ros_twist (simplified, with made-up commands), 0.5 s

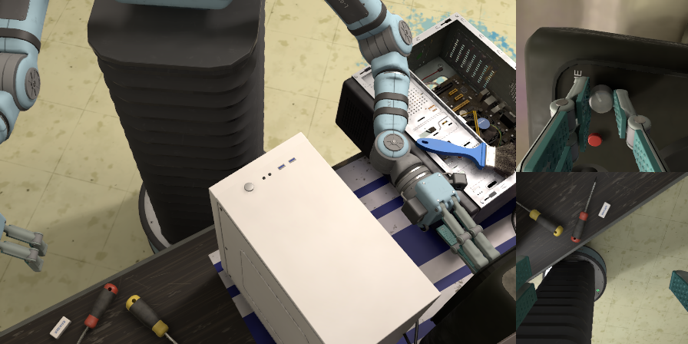R 552 -212 1126, 0 0 -100, 0 -100 0, 120. L 488 548 1122, 81 59 1, 9 -11 -99, 22. Camera 845 230 2023, -47 -4 -88, -9 100 0

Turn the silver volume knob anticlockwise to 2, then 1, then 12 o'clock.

right_twist: {linear: {x: 0.000, y: 0.000, z: 0.000}, angular: {x: 0.00, y: 0.00, z: 0.00}}
right_gripper: {position: 0.120}
left_twist: {linear: {x: 0.000, y: 0.000, z: 0.002}, angular: {x: -0.66, y: -0.48, z: 0.01}}
left_gripper: {position: 0.000}
